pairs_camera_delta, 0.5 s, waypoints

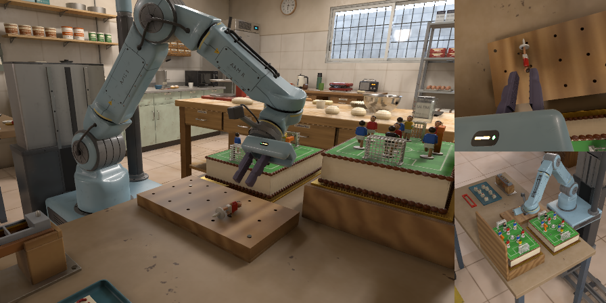R 27 49 572, -50 79 -36, -75 -19 64, 19. Base. Camera 286, 1 -96 -27

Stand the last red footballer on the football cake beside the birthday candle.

position x=-3 y=+10 z=-2 rotation rx=-2.4 ry=-0.3 rz=+2.4 | base forward=+0 left=+0 turn_left=+0.0
